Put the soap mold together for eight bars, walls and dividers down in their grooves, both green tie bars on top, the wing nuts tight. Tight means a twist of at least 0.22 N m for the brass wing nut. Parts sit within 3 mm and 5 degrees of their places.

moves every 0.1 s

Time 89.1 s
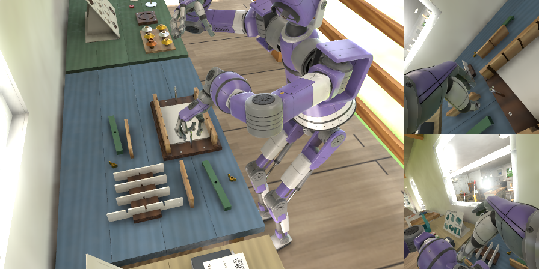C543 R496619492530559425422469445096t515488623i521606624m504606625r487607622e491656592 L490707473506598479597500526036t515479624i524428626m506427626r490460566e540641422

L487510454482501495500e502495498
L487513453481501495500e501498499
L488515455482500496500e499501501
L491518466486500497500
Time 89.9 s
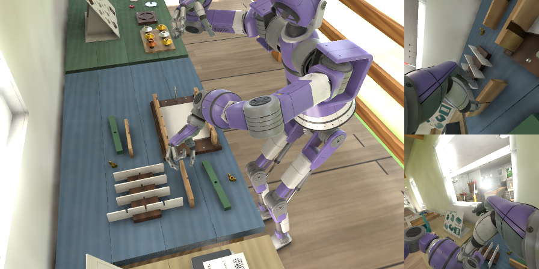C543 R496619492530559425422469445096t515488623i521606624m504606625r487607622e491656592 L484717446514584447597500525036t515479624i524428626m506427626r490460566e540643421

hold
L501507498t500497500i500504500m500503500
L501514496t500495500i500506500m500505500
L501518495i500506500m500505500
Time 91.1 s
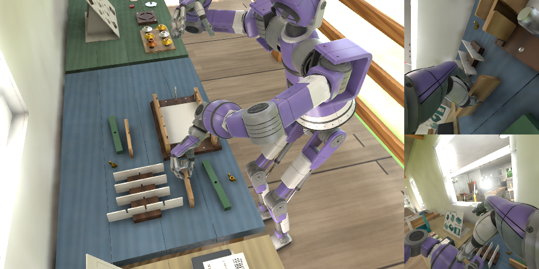C543 R496619492530559425422469445096t515488623i521606624m504606625r487607622e491656592 L485727443513584447597501525009t515468626i525444627m506444626r490460566e541648421

Lt500496499i499504499m500502499
Lt501490497i498505498m500503498r500500499
Lt502483495i498507497m500504497r500500497
Lt502482495i498509497m500506497
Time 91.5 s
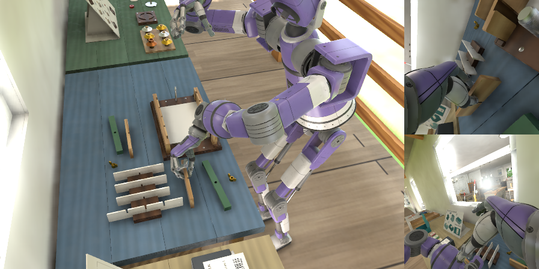C543 R496619492530559425422469445096t515488623i521606624m504606625r487607622e491656592 L485727443513584447597500525007t515467625i524445626m507444625r490460564e541648421

L500499500r500500497
L500494500i498509497m499507497r500500497
L500488500
L500483500r500500497
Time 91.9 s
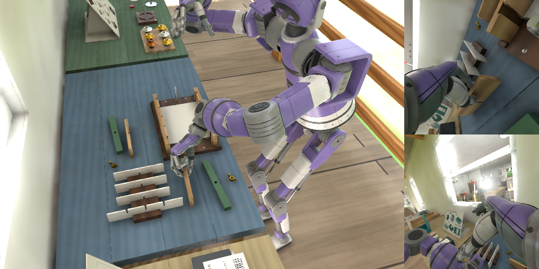C543 R495619492530559425422469445096t515488623i521606624m504606625r487607622e491656592 L485724443513584447597500525007t515467625i524445626m506444626r490460561e541647421

L500481500
L500487500r500499497
L500495500
hold
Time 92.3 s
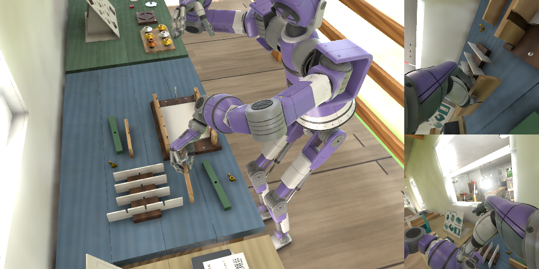C543 R496619492530559425422469445096t515488623i521606624m504606625r487607622e491656592 L485719443513584447597500525007t515467625i524445626m506444626r490459558e542644420

Lr500499498
Lr499501502
Li499507497
hold
Lr500501502
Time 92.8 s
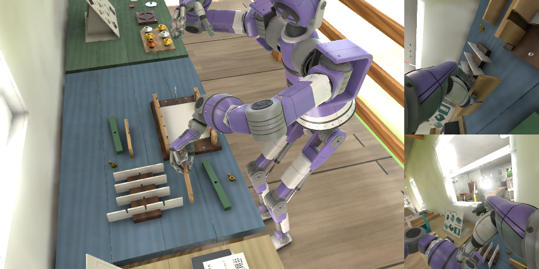C543 R495619492530559425422469445096t515488623i521606624m504606625r487607622e491656592 L485719443513584447597500525007t515466625i525445626m506444626r489460559e542644420

Li498508497
Lr501501501
Lr501501501
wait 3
L500487501
L500473502500501500500e503482498
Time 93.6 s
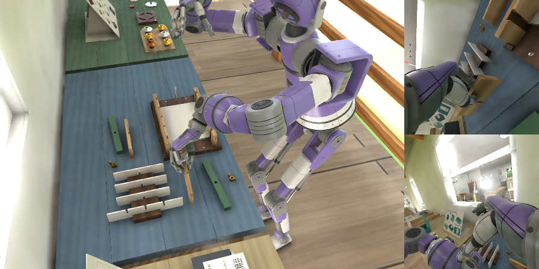C543 R495619492530559425422469445096t515488623i521606624m504606625r487607622e491656592 L485718443514584447597500525007t515466625i525445626m506444626r490461561e542643420

L499461510500504500500e503474499
L500459520500508500500e501475503
L500468533500513500500e496481508
L499480542499517500500e491487513
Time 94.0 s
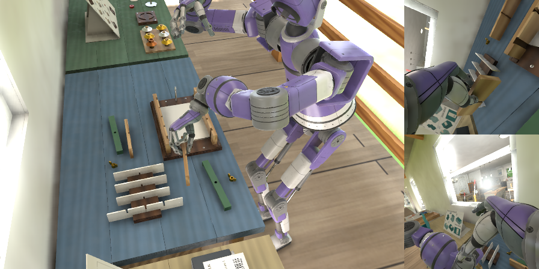C543 R496619492529559425423469445096t515488623i521606624m504606625r487607622e491656592 L484702451507584446599501514007t515466625i525445626m506444626r490461561e542633420

L499490546499519500500e488493516
L499490547500519501500e488492518
L500493547500519500500
L499493547500519500500
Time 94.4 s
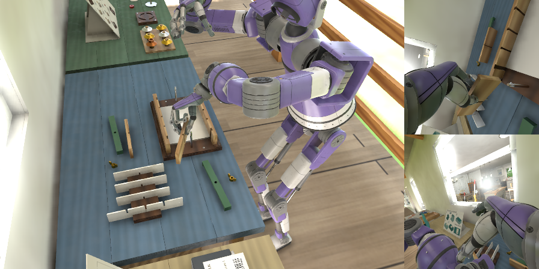C543 R495619492530559425422469445096t515488623i521606624m504606625r487607622e491656592 L483698468493583445599501490007t515466625i525445626m506444626r490461561e537631428

L499495546500519501500
L500497545500519501500e489496520
L500498545500519501500
L499498546500519501500
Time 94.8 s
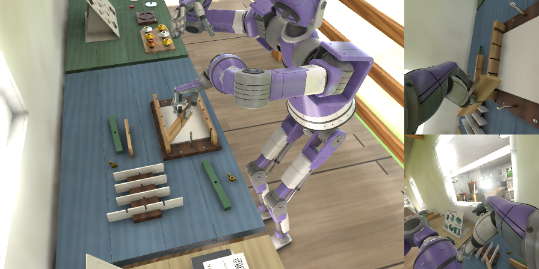C543 R496619492530559425422469445096t515488623i521606624m504606625r487607622e491656592 L482696490476583449592502460007t515466625i525445626m506444626r490461561e532629436

L499500545500519500500
L499501546500519500500e490501521
L499502545500519501500e491501521
L499503544500519501500e492503520
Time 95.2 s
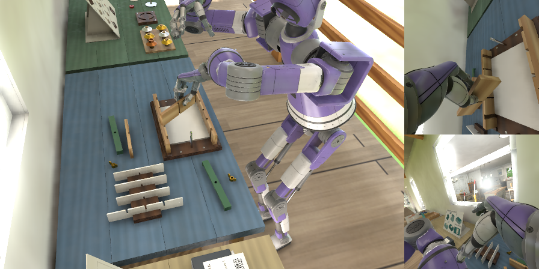C543 R495619492530559425422469445096t515488623i521606624m504606625r487607622e491656591 L481697510462582457577502436007t515466625i525445626m506444626r490461561e528630445

L499504544501519501500e493504518
L499506546501520501500e492510521
L499507544501519501500e492524516
L499508545501519501500e493538512
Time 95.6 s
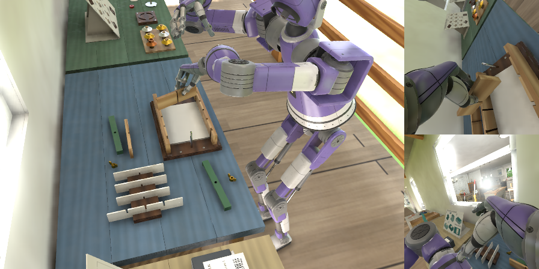C543 R495619492530559425422469445096t515488623i521606624m504606625r487607622e491656592 L479699529451582470557503418007t515466625i525445626m506444626r490461561e524635453

L498509545501520501500e494545514
L498511543500519501500e497544515
L499516532500514500500e500541513
L499517521501509501500e502533509
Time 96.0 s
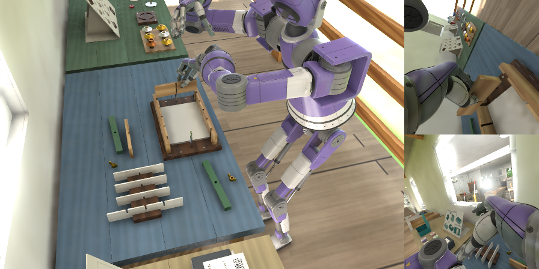C543 R495619492530559425422469445096t515488623i521606624m504606625r487607622e491655592 L478703546445582482536503407007t515466625i525445626m506444626r490461561e523652459

L499513510e502521504
hold
L500500500500501500500
L501500500
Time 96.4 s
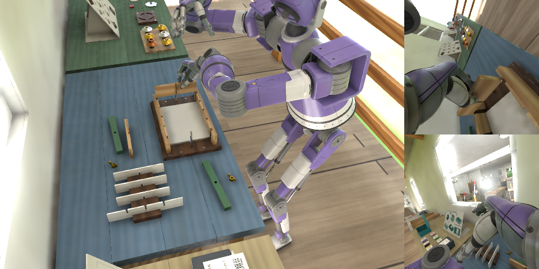C543 R496619492530559425422469445096t515488623i521606624m504606625r487607622e491656592 L478707550444581486530504405007t515466625i525445626m506444626r490461561e523657460

hold
L500500500
L501503500e501506500
L502506500e502511500
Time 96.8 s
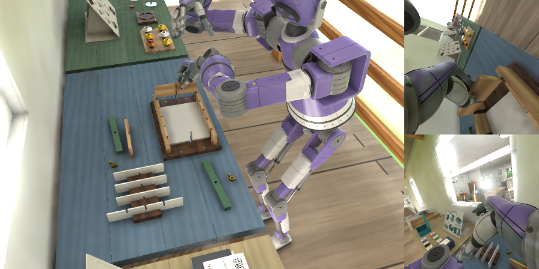C543 R496619492530559425422469445096t515488623i521606624m504606625r487607622e491656592 L478707550444581486530504405007t515466625i525445626m506444626r490461561e523658460

L501507500e503514500
L500508500e503515500
L500512499e505520500
L500515499e507525501
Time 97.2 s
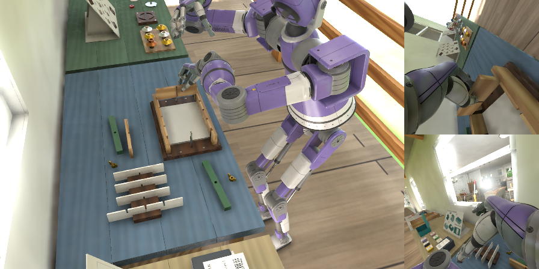C543 R495619492530559425422469445096t515488623i521606624m504606625r487607622e491656592 L478711550444581486530504405007t515466625i525445626m506444626r490461561e525665460

L500517500e508528502
L500517500e509527502
L500517500e510527503
L500516500e511524503
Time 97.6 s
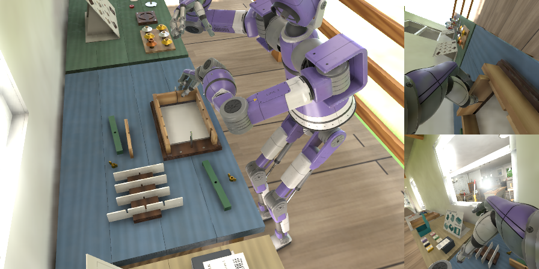C543 R495619492530559425422469445096t515488623i521606624m504606625r487607622e491656592 L478718550444582486530504405007t515466625i525445626m506444626r490461561e528676461

L501514500e508517503
L501510500e504509502
L500505500e501504501
L500502500
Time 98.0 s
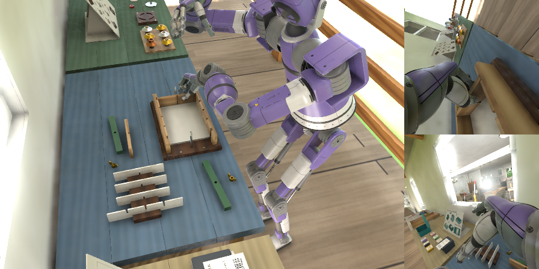C543 R496619492530559425422469445096t515488623i521606624m504606625r487607622e491656592 L478722550444581486530504405007t514466625i525445626m506444626r490461561e531681461

L500502500499500500500
hold
hold
L500501499t502488497i498506498m500506498r500501501
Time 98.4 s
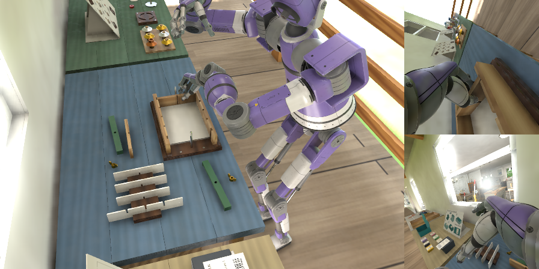C543 R496619492530559425422469445096t515488623i521606624m504606625r487607622e491656592 L478722550443581485530504405007t514466625i525445626m506444626r490461561e531681461

Lt501496499i499502499m500502499r500501500
Lt500501500i500499500m500499500r500499500
L500498500t500501500i500499500r500499499
L500489500t500502500i500498500m500498500
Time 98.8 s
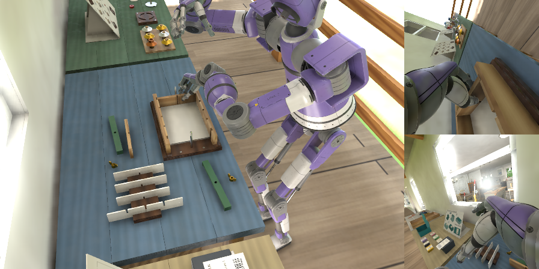C543 R496619492530559425422469445096t515488623i521606624m504606625r487607622e491656592 L479722549444581485530503405010t514468625i525443626m506442626r490461561e530681461

L499477500t500502500i500498500m500498500
L500464500t500505500i500493500m500494500r500500501
L500455500t500509499i500488499m500490499r500499503
L500449501t501512499i499484499m500486499r500499504e488469500
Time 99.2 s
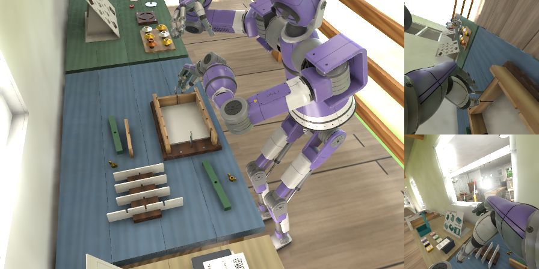C543 R496619492530559425422469445096t515488623i521606624m504606625r487607622e491656592 L478708549443581485530504405021t514473625i525437626m506436626r490461562e528674461

L500450500t501508500e486455498
L499450500i499494500r500500502e486441497
L500453500t500501500r500500501e490437497
L500471500e496459498
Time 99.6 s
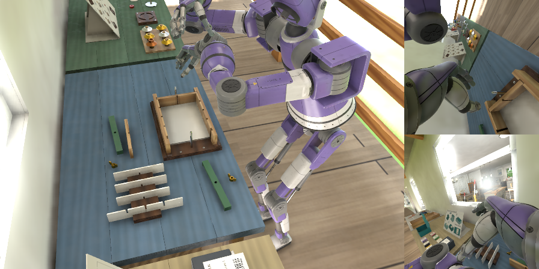C543 R495619492530559425422469445096t515488623i521606624m504606625r487607622e491656592 L478688550443581485530504405040t515481625i523426625m506426625r490460565e522653460

Le499484499
hold
hold
hold
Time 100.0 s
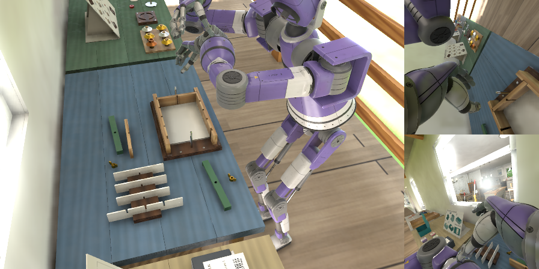C543 R495619492530559425422469445096t515488623i521606624m504606625r487607622e491656592 L478685549444581485530503405040t515481624i523426625m506426625r490460566e522648459

hold
L498504488501497500500
L495508474502493500500
L493511459503490500500
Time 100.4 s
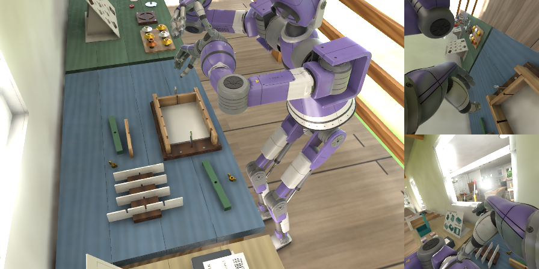C543 R495619492530559425422469445096t515488623i521606624m504606625r487607622e491656592 L477687542445582483536505407040t515481624i523426625m506426625r490460566e523650455

L492512450503489500500
L493511447503488500500e515509460
L494508446503487500500e517506460
L496504444503486500500
